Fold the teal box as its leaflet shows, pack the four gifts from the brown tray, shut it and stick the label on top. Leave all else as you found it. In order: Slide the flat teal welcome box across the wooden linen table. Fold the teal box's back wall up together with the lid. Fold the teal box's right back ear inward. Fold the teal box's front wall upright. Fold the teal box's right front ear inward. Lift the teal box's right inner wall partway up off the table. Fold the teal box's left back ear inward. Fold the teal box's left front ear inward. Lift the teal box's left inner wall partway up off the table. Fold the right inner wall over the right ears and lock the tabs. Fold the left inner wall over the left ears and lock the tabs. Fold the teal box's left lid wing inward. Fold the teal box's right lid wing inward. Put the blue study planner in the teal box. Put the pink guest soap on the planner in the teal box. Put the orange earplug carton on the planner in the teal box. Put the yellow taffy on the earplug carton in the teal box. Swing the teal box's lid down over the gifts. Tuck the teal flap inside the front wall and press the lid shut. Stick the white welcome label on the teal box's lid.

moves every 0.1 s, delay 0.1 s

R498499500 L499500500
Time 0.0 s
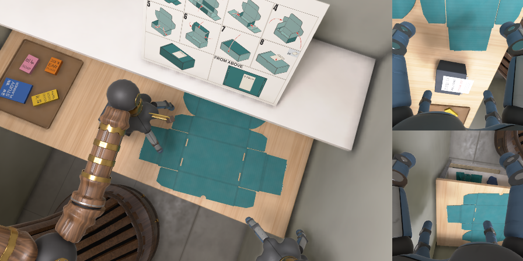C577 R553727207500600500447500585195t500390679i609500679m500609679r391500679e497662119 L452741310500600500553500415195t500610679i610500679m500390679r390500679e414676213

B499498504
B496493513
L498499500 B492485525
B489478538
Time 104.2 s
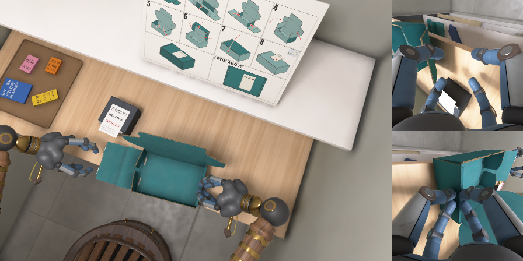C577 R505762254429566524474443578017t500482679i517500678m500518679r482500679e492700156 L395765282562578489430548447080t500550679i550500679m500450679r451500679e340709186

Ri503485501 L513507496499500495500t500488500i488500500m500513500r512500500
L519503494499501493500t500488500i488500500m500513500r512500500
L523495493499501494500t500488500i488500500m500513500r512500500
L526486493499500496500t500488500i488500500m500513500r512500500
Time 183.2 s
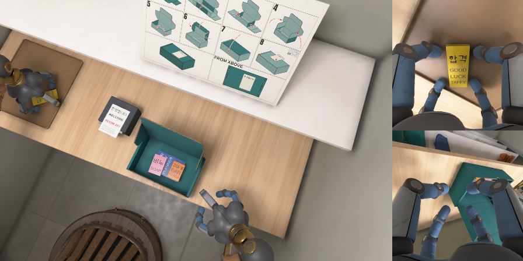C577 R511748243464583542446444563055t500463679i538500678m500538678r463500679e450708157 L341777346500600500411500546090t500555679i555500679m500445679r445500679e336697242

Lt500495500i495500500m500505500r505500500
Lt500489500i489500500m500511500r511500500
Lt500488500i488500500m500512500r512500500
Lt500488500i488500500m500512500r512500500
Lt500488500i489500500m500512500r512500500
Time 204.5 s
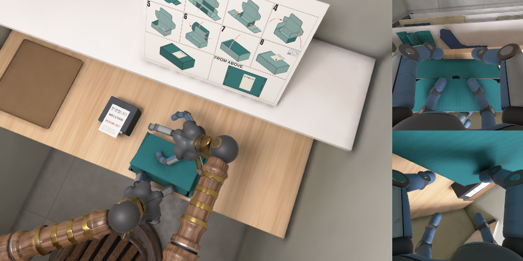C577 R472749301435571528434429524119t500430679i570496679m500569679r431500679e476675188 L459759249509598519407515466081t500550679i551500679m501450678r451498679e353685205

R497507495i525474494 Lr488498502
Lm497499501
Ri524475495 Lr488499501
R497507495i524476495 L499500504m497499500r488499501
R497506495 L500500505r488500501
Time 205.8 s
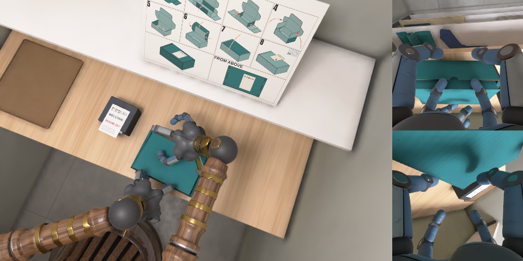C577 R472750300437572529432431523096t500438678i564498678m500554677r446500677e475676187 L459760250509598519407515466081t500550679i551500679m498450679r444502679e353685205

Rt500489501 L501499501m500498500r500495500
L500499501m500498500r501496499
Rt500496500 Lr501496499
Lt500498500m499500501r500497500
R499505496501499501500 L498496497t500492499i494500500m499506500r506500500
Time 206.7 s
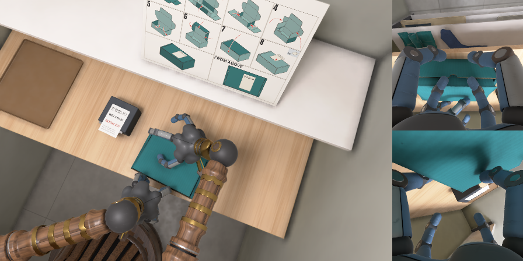C577 R472754299436571529430430516123t500427679i569500679m500570679r431500679e475677186 L457757249510598519407516467060t500539679i542500679m500459679r457500679e350686204

R496511497507493496500 L476486525511500495500t500488500i487500500m500513500r512500500
R496508499505495497500 L472485534513501493500t500495500i488500500m500506500r513500500
Ri503495501 L471485537515501493500t500497500i494500500m500507500r506500500
R497499501i505489502 L470486537516500493500i495500499m500504499r506500499
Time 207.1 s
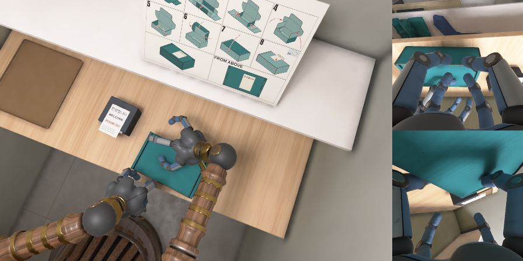C577 R472757297436571530427432502121t500429679i566508677m500570679r431500679e475676186 L449751256515594531408525470034t500526679i530500679m500471680r469500679e338689199

R497490501i506487503 L469487536516500493500t500496499i496500498m500506498r504500498
R500479498501501498500i507487502 L465490533516500492500t500499500i498500500m500501500r503500500
R505471495500500497500i505491501 L462494528516500492500e458500482
R512475490499497493500i500500499 L458500522517500492500m500499500
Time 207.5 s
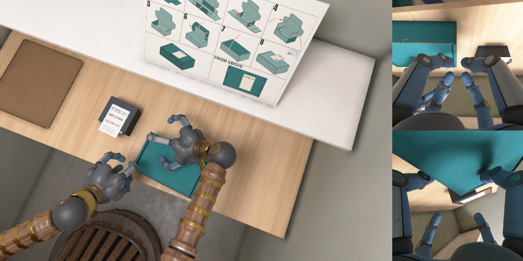C577 R472753297436571529426433501120t500430679i571498680m500570679r431500679e474678184 L435744274526581553412542479026t500523679i523500678m500477679r476500678e322690191

R520486486498493489500i498504499e510497495 L455506518517500492500
R524494483497491486500e512495497 L453510515516499492500
R527496482496491485500 L454513512516499493500
R527497482496491485500i499501500 L462512508513499494500
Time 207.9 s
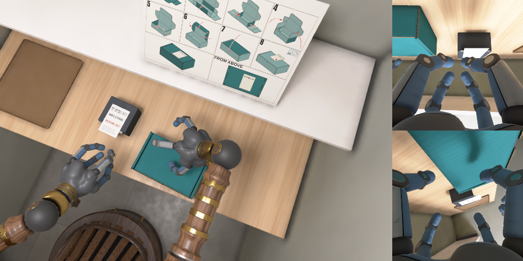C577 R480747292446581523417445496120t500430679i570499679m500570679r431500679e476678181 L416745283534563570417555490027t500523679i524500679m500476679r476500679e303688182

R527497481496491485500 L473509504509500495500
R526497481496491485500 L485505502
R527498481496491485500 L494502500502500499500
R527498481496491484500
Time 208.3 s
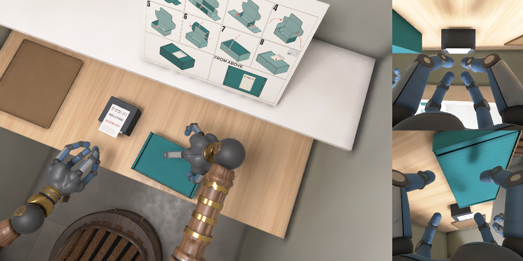C577 R493746283463592513407465487120t500430679i570500679m500570679r431500679e478678179 L404749286537551578421561498027t500523679i524500679m500476679r476500679e295685175

R526498481496491484500
R526498480496492485500
R526497480496492485500
R522497484497492486500
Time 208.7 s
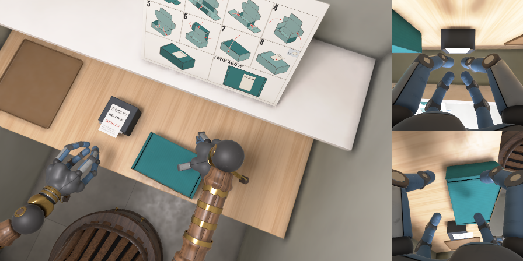C577 R506746275484599504404485476120t500430679i570500679m500570679r431500679e479678175 L404749286537550578421562498027t500523679i524500679m500476679r476500679e295685175

R517498487497494489500
R509500492498496494500
R502500497 L499500500
R499499499500500499500
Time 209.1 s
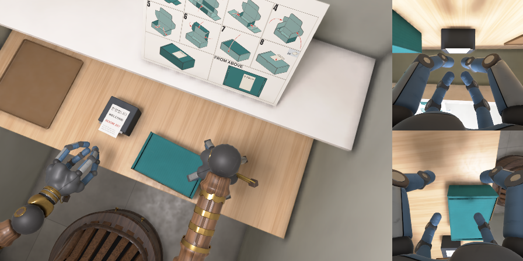C577 R515745269499600500406499467120t500430679i570500679m500570679r431500679e478679172 L404749286537550578421562498027t500523679i524500679m500476679r476500679e295685175

hold
Rt500501500i499500500m500499500r501500500
R499499501t500507500i493500500m500493500r507500500 L501503502
R498498502t500512500i488500500m500488500r512500500 L504508507501500500500
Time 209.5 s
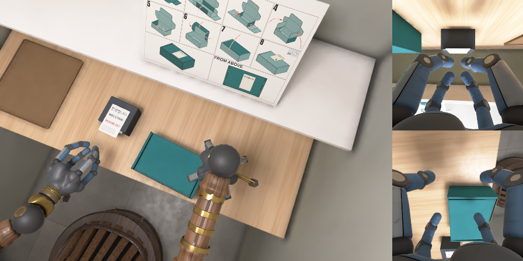C577 R515745269500600500406500467120t500430679i570500679m500570679r431500679e478679172 L404749286537550578421562498027t500523679i524500679m500476679r476500679e295685175

R498498502t500512500i488500500m500488500r512500500 L508516516
Rt500512500i488500500m500488500r512500500 L510523523501500499500
Rt500513500i488500500m500488500r512500500 L511523525502500499500
Rt500513500i488500500m500488500r512500500 L510520523
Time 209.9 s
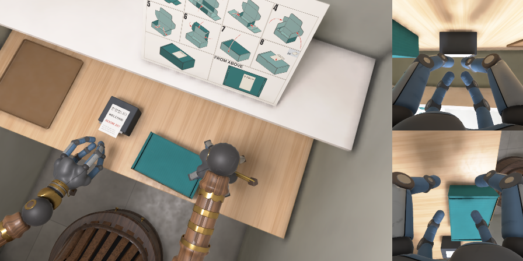C577 R515745270500600500406500467094t500444679i557500679m500557679r443500679e478679172 L408756293537549579422562499027t500523679i524500679m500476679r476500679e302687179

R499498499t500513500i488500500m500488500r512500500 L508514520
Rt500513500i488500500m500488500r512500500 L506507516500500500500
Rt500513500i488500500m500488500r512500500 L505503512
Rt500513500i488500500m500488500r512500500 L505502510
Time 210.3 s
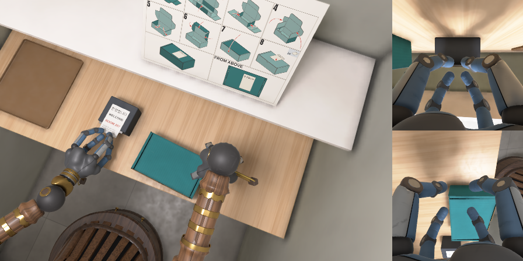C577 R515745270500600500406500467062t500460679i543500679m500543679r458500679e478679172 L412762302538547580422562500027t500523679i524500679m500476679r476500679e311689185

Rt500513500i488500500m500487500r513500500 L503500507
Rt500506500i487500500m500487500r513500500
Rt500505500i494500500m500494500r506500500
Rt500503499i494500499m500494499r506500499
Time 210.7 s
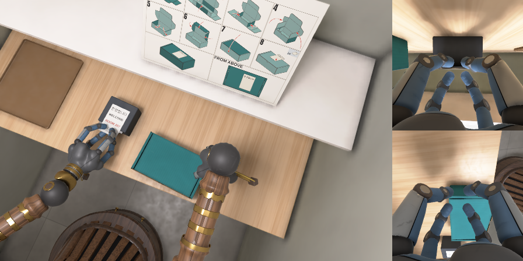C577 R515745270500600500406500467033t500476679i529500679m500528680r472500679e478679172 L413763306537548580422562500027t500523679i524500679m500476679r476500679e314689187

Rt500504498i496500498m500496498r504500498
Rt500501500i499500500m500498500r502500500 L499500500
Rt500501499i498500499m500498499r502500499 Lt500496500i495500500m500503501r505500500
Rt500504498i494500497m500494497r506500497 Lt500494500i494500500m500504501r506500500
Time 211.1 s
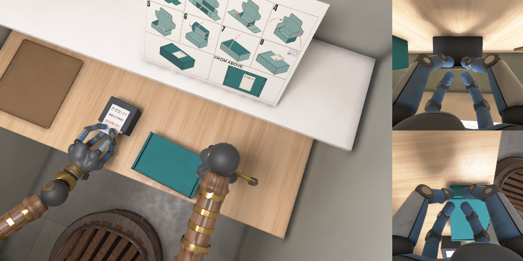C577 R515745270500600500406500467024t500479678i523500678m500522678r478500678e478679172 L413763306537548580422562500027t500523679i524500679m500476679r476500679e314689187

Rt500499500i498500500m500499500r501500500 Li494500500m500505500r506500500
Rt500498501i500500501r499500501 Lt500494499i494500499m500507499r506500499
Lt500494499i494500499m500506499r506500499
Lt500495500i494500500m500506500r506500500
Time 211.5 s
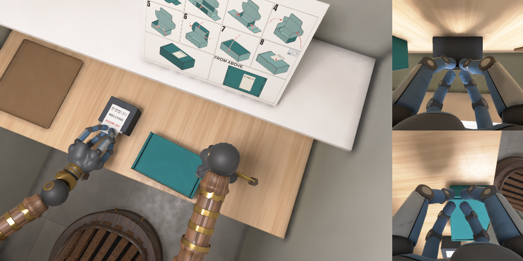C577 R515745270500600500406500467022t500479678i521500678m500521678r480500678e478679172 L413763306537548580422562500016t500517679i518500679m500481679r483500679e314689187

Lt500499500i498500500m500503500r501500500
Lt500498498i496500497m500504497r505501496
Lt500495496i492500494m500508494r509501494
Lt500494496i490500493m500510493r511501493
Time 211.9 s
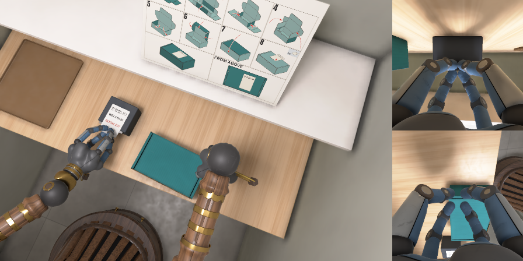C577 R515745270500600500406500467023t500478678i522500679m500521678r479500678e478679172 L413763306538547580422562500009t500514679i514500679m500485679r485499679e314689187

Lt500494497r511501494
hold
hold
L498501498500500500500
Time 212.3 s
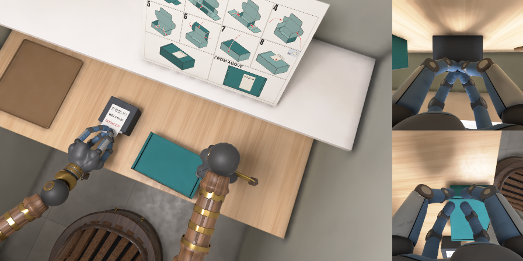C577 R515745270500600500406500467023t500478678i522500679m500521678r479500678e478679172 L414763306538547580422562500005t500512677i512500677m498487677r486499678e314689187

hold
hold
L497498495
L495495492
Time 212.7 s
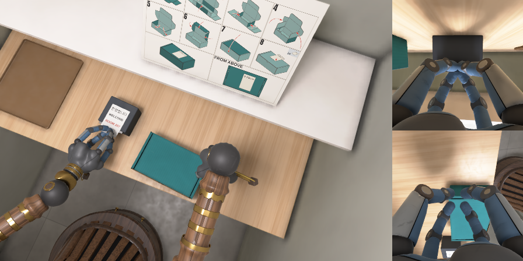C577 R515745270500600500406500467023t500478678i522500679m500521678r479500678e478679172 L414763306538547580422563500005t500511677i512500677m498487677r487499678e314689187

L493492486
L491487483
L490485481t500499499i495501498m500504498r505500497
L490484480t500498499
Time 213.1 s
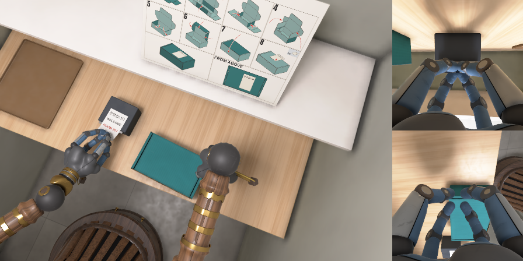C577 R515745270500600500406500467023t500478678i522500679m500521678r479500678e478679172 L412760302537547580422562500003t500511677i512500677m500488676r488500677e309689183

L487479474t500497498i494501497m500506497r507500496
L485473468i493500495m500507496r508500495e470492483
L487470464i494500496m500506497r507500496e470491484
L494471464t500496498i493500496m500507497r508500496
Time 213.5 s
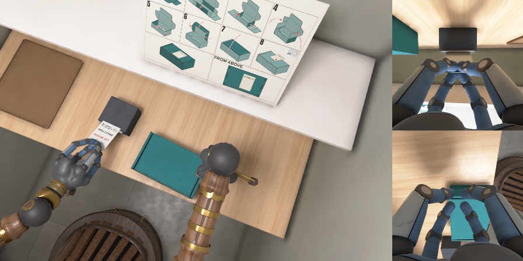C577 R515745270500600500406500467023t500478678i522500679m500521678r479500678e478679172 L407752292537548580422562500004t500512677i512500677m500488676r488500677e298686176

L512478470i492500496m500507496r508500495
L530486479
L544493487
L551498491t500498498i496500497m500503498r505500497
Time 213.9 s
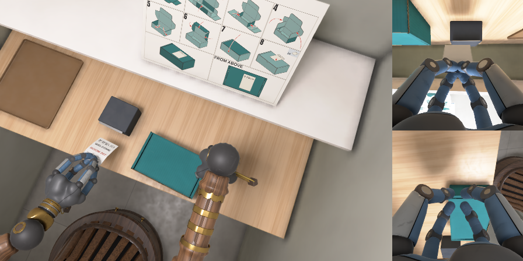C577 R514745270500600500406500467023t500478678i522500679m500521678r479500678e478679173 L409741277538547580422562500003t500512677i512500677m500489676r488500677e295685173

L554499493t500498499i496500498
L553499492500501500500i495500497m500504498
L552499492t500497498i494500497m500505497r507500496
L552499492t500496498i492500496m500507497r508500496
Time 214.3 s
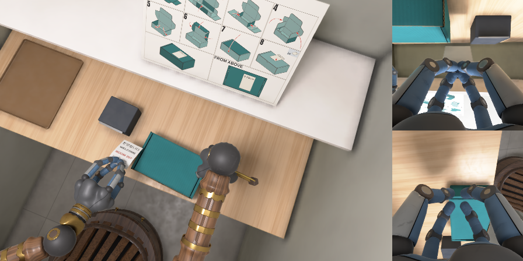C577 R515745270500600500406500467023t500478678i522500679m500521678r479500678e478679173 L434740274537547580422562500004t500512677i512500677m500488676r488500677e311689182

L553499492499501500500m500507496r509500495
L553499492t500496498
L552499493499501500500
L549499493
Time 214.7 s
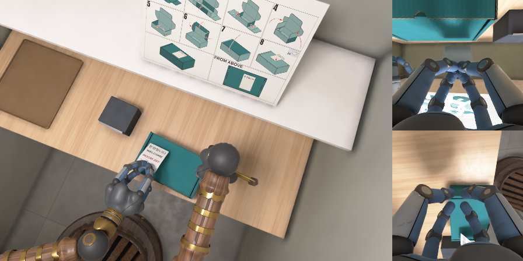C577 R515745270500600500406500467023t500478678i522500679m500521678r479500678e478679172 L455740271538547580422562501003t500512677i512500677m500489676r488500677e331690193

L537499494
L524499496
L510499498
L502499498t500497498i494500496m500505497r507500496
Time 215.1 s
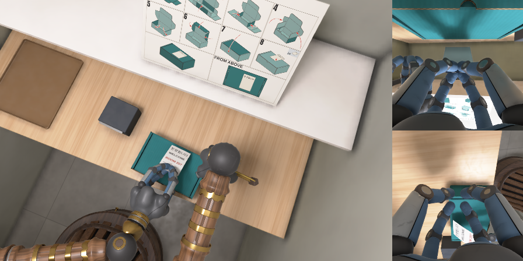C577 R515745270500600500406500467023t500478678i522500679m500521678r479500678e478679172 L475741269538547580422562501003t500512677i512500677m500489676r488500677e347687201

Lt500498499i496500498m500503498r505500497
L499499500500501499500
L499499500
hold
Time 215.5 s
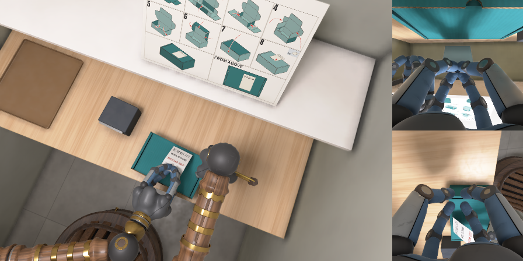C577 R515745270500600500406500467023t500478678i522500679m500521678r479500678e478679172 L476740269539547579422563501004t500512677i512500677m500488676r488500677e347687201

R498499500 L498500499
R491501503497500501500 L497506497
R482503508494500503500 L496512494499500500500
R470506515490500505500 L495515493497500501500
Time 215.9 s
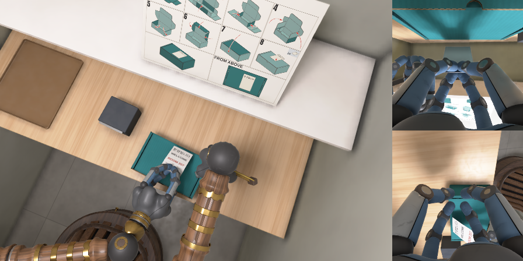C577 R513745271499600498406498467023t500478678i522500679m500521678r479500678e479679174 L476742268539547579422563501004t500512677i512500677m500488676r488500677e347687201

R461509519487501506500 L495515492495500502500
R460511520487501506500 L496515492492500504500
R464512517489500506500 L496513493491500505500
R474515512494500504500 L497511495489500505500
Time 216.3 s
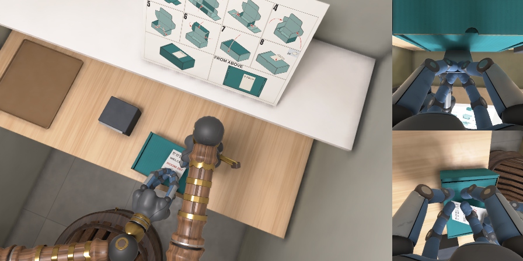C577 R498750278491598481406485469024t500478678i522500679m500521679r479500678e482672189 L475749265537554575420560497004t500512677i512500677m500488676r488500677e347687200

R484518506 L497511497488500506500
R493517501 L499508500489500506500i494500497m500505498r506500497
R497512500 L501506503490500505500t500496498i493500496m500506497r507500496
R499506499 L502505505493500503500i492500495m500507496r509500495
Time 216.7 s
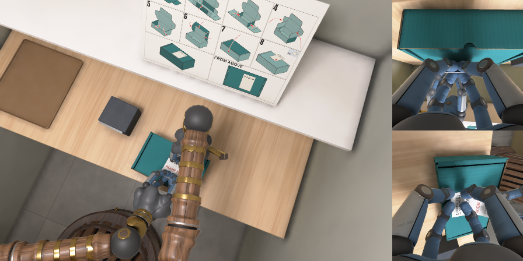C577 R491757281488596475407480470023t500479678i522500679m500521679r479500679e481669198 L474754264532568566416552487004t500512677i512500677m500488676r488500677e350686202

Rt500498502 L502504505
Rt500497502 L502503505t500497498i494500497m500505497r507500496
Rt500496503r498498502 L502502505t500498499i496500498m501503498r505500497
Rt500495503 Li495500498m501505498r506500497
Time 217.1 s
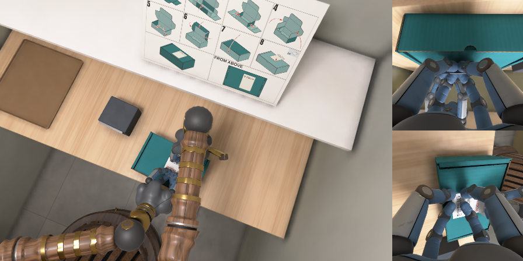C577 R491758281488596476406481470021t500481677i522500679m500521679r480501678e481669198 L475756265530573561414549484004t500512677i511500677m499488676r488500677e353685204

Rr497498502 Lt500497499i494499497m501506497r508500496
Rt500495503 Lt500496498i492500496m501507496r509500495
Rt500494503r496498502
Lt500497498i494500497m501505497r507500496
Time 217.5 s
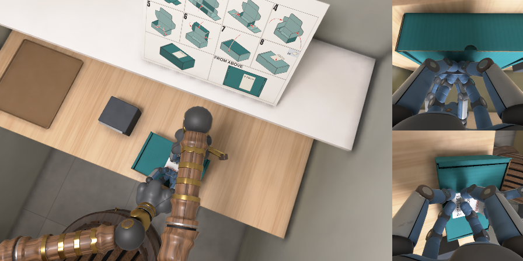C577 R491757282488596476406481470021t500481678i522500679m500521679r480500678e481669198 L475756266531573561414549484003t500512677i511500677m499488676r488500677e353685205

Rt500493504 L499502502t500499499i498500499m500502499r502500499
Rr495498502 L499501501t500501500i501500500m500499500r499500500
Rt500492504 L499500502t500502500i502500500m500498500r498500500
L499499503t500503500i503500500m500498500r498500500
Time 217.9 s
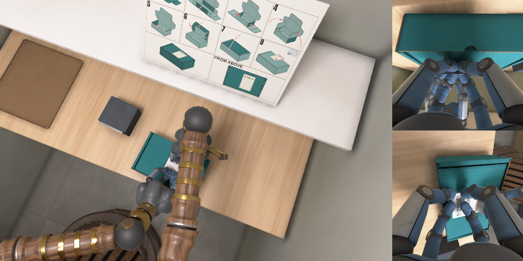C577 R491757282488596476406481470021t500481678i522500679m500521679r480500678e481669198 L475757266531573561414549484004t500512677i511501676m499488676r487500677e353685205

Rt500491504r494498502 L499498503t500504501i504500501m500497500r498500500
L499498502t500508501i507500501m500493500r494500500
Rt500490504 L499498502t500517503i514499503m500487502r488500501
Rt500489505r494498503 L499497502t500525503i520499503m501482502r482500501
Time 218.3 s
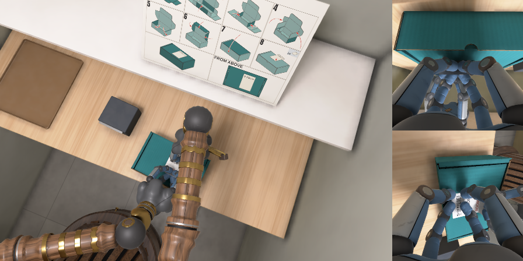C577 R491757282488596476406481470021t500481678i522500679m500521679r479500678e481669198 L476756266531573561414549484010t500514676i513502676m499484676r485500677e353685205

L498497502t500527503i519499502m501484502r484500502
Rt500489505 L498498502t500522501i512499501r489500501
Rt500489505r495500503 L499498502t500515501
L498498501
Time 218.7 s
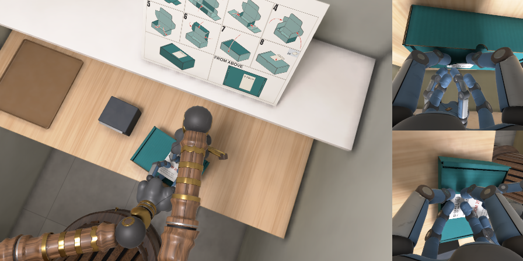C577 R491757282488596476406481470022t500480678i522500679m500521679r478499678e481669198 L476755267531573561414549484052t500538677i534500678m500466678r467500679e353685205

Rt500488505r495500503 L497498501t500504502i496500499m500503499r504500499
L497499502t500496500i492500497m500508497r509500497
Rt500487505 L497499502t500491498i488500495m500512495r513500495
L499498502t500492498r508500496
